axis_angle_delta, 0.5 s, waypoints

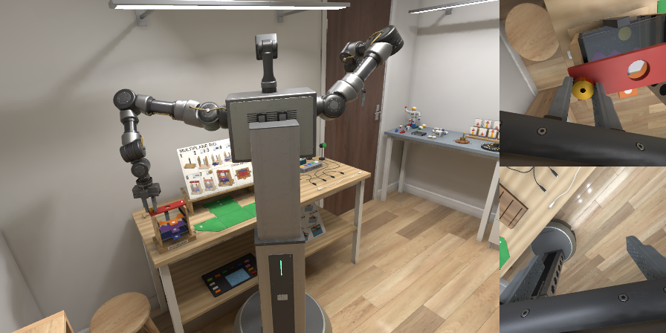R 426 -468 533, 0 0 -100, 0 -100 0, 110. L -15 576 211, 0 0 -100, 7 -100 0, 27. Base. Camera -1141 64 840, 93 3 -37, 0 -100 -8

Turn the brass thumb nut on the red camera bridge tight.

right position: 0.0 0.0 0.0
left position: 0.1 0.0 -0.1; rotation: 0.00 -0.01 -1.00 64.8; gripper: 2.1
base: 0.0 0.0 0.0
